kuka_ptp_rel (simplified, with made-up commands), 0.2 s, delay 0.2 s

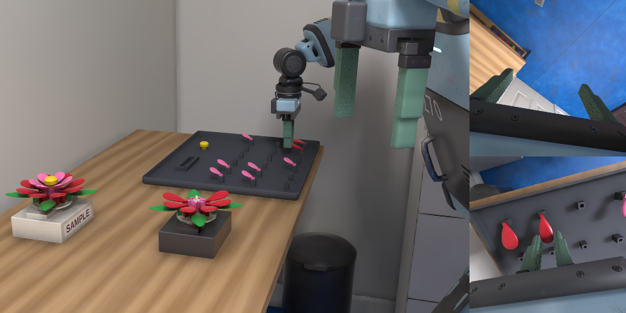R joints 80 103 -83 114 87 -64 28, 286 -551 42, -3 2 -100, 28 96 1, 21. L joints 131 76 -72 129 -64 113 -107, 321 345 331, 1 0 -100, -25 97 0, 110. Torso joints 431. Base. Camera 475 902 470, -3 -95 -31, -100 3 2

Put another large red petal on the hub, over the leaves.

R: PTP_REL {A1 0.72, A2 -0.64, A3 2.78, A4 2.61, A5 0.06, A6 -3.28, A7 5.82}
R: GRIP(18.1)
L: PTP_REL {A1 -0.04, A2 -0.04, A3 -0.03, A4 -0.08, A5 -0.06, A6 -0.01, A7 -0.05}
